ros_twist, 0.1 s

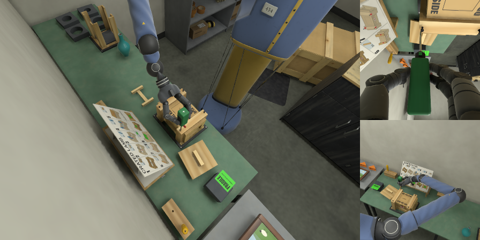R 787 -201 342, 33 73 -60, -91 41 0, 36, tips 0 -30 176, 15 28 178, -15 29 178. Base. Camera 1121 -84 1059, -40 -15 -90, -47 88 6

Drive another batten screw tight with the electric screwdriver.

twist: {linear: {x: -0.002, y: 0.000, z: -0.008}, angular: {x: 0.00, y: 0.00, z: 0.00}}
gripper: {position: 0.021}
thumb: {thumb_x: 0.000, thumb_y: 0.000, thumb_z: 0.000}
index: {index_x: 0.000, index_y: 0.000, index_z: 0.000}
middle: {middle_x: 0.000, middle_y: 0.000, middle_z: 0.000}
cmd_vel: {linear: {x: 0.000, y: 0.000}, angular: {z: 0.00}}
